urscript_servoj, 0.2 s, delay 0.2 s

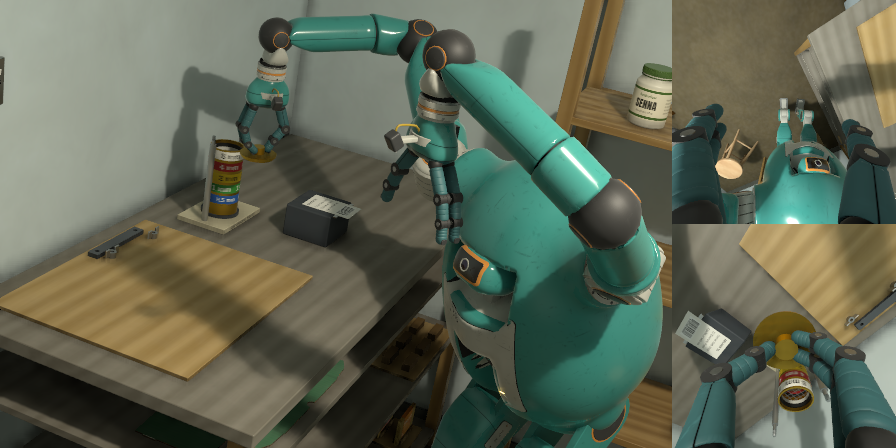R joints 79 142 -66 104 122 -84 -2, 267 -588 1034, 1 -1 -100, 98 -20 1, 16, tips 0 -17 145, 12 16 146, -12 17 146. L joints 140 60 -67 90 -57 115 -18, 423 121 1205, 0 0 -100, 0 -100 0, 126, tips 0 75 145, 12 -74 147, -12 -74 147. Torso joints 411. Base. Camera 1378 1222 1774, -55 -74 -39, -83 53 15
servoj([1.3707, 2.4722, -1.1585, 1.8147, 2.1297, -1.4610, -0.0276]) # right
rq_move(222) # right
set_thumb([0.000, -0.017, 0.145]) # right
set_index([0.012, 0.016, 0.146]) # right
set_middle([-0.012, 0.017, 0.146]) # right
servoj([2.4432, 1.0478, -1.1626, 1.5715, -0.9937, 2.0055, -0.3199]) # left
rq_move(0) # left
set_thumb([0.000, 0.075, 0.145]) # left
set_index([0.012, -0.074, 0.147]) # left
set_middle([-0.012, -0.074, 0.147]) # left
set_torso([0.411])
set_base([0.000, 0.000, 0.0000])

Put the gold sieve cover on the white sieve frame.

servoj([1.3516, 2.3619, -1.1948, 1.4032, 2.1031, -1.5754, -0.3152]) # right
rq_move(251) # right
set_thumb([0.000, -0.004, 0.140]) # right
set_index([0.012, 0.006, 0.143]) # right
set_middle([-0.012, 0.007, 0.143]) # right
servoj([2.4443, 1.0475, -1.1626, 1.5709, -0.9935, 2.0067, -0.3197]) # left
